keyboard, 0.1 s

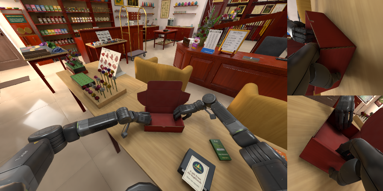R 251 558 407, -20 98 1, -98 -21 4, 20, tips 16 36 122, 21 71 125, 4 72 125, -13 72 122, -28 71 109. L 9 571 411, 8 77 63, -98 -4 18, 4, tips 13 -37 124, 20 -56 125, 4 -55 123, -13 -52 121, -27 -55 109. Base. Head 2 38. Camera 1399, 0 64 77, 100 0 0

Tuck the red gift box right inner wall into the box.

R> d1 f1 j1 x16 thumb 0 2 -1 index 0 -2 -1 middle 0 -1 0 L> x4
